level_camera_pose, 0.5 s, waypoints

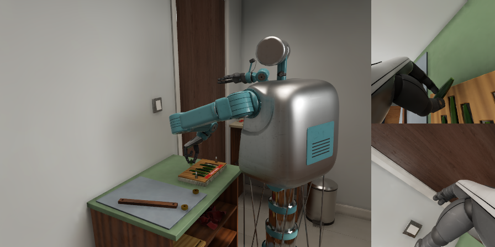R 208 108 1525, -98 3 -17, -16 23 96, 96, tips 15 -12 123, 21 106 124, 4 106 125. L 9 533 1350, -3 94 -34, 100 1 -4, 4, tips 15 -33 124, 16 -60 126, 7 -44 69. Base. Camera 615, -1 23 97, 100 4 0
R552527631402503483484523596096t500500500i500500500m500500500 L502633588497594466600501496004t500500500i500500500m500500500 B500500500

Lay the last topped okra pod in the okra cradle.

L516633595517594470586501552000t500496499i501504499
